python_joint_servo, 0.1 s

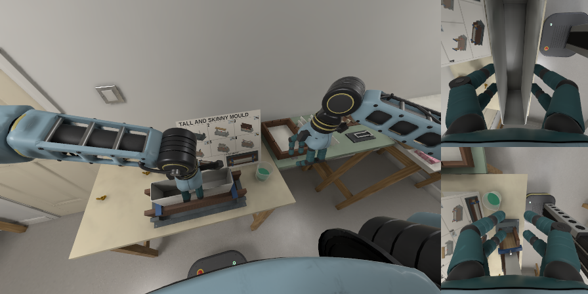R joints 119 92 -112 130 94 -95 -141, 349 -346 1177, 0 0 -100, -100 0 0, 28, tips 19 -22 131, 19 22 131, -19 22 131, -19 -22 131. L joints 109 22 -106 125 -92 75 -78, 351 17 1145, 19 -1 -98, -98 1 -19, 53, tips 19 34 131, 19 -35 131, -19 -35 131, -19 34 131. Torso joints 879. Base. Head -13 50. Camera 128 -20 1575, 62 -15 -77, -23 -97 0
right.servo_j([2.078, 1.603, -1.962, 2.268, 1.633, -1.664, -2.468])
right.gripper.move(0.028)
right.move_thumb(0.019, -0.022, 0.131)
right.move_index(0.019, 0.022, 0.131)
right.move_middle(-0.019, 0.022, 0.131)
right.move_ring(-0.019, -0.022, 0.131)
left.servo_j([1.905, 0.380, -1.855, 2.177, -1.601, 1.301, -1.365])
left.gripper.move(0.053)
left.move_thumb(0.019, 0.034, 0.131)
left.move_index(0.019, -0.035, 0.131)
left.move_middle(-0.019, -0.035, 0.131)
left.move_ring(-0.019, 0.034, 0.131)
torso.move(0.879)
base.move(0.000, 0.000, 0.000)
head.move(-0.233, 0.876)

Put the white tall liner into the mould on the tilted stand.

right.move_ring(-0.019, -0.023, 0.130)
left.servo_j([1.896, 0.372, -1.864, 2.170, -1.614, 1.295, -1.363])
left.gripper.move(0.038)
left.move_thumb(0.019, 0.023, 0.129)
left.move_index(0.019, -0.018, 0.128)
left.move_middle(-0.019, -0.018, 0.128)
left.move_ring(-0.019, 0.017, 0.128)
head.move(-0.232, 0.874)
